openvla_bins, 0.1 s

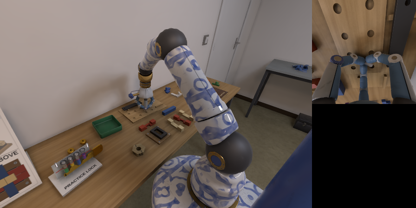R -64 30 914, -4 85 53, -13 -53 84, 5, tips 0 -6 131, 12 6 132, -11 6 132. Base. Camera 529, 5 -84 -54

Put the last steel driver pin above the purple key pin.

128 126 126 128 128 128 0 128 128 128 128 128 128 128 128 128 128 128 128
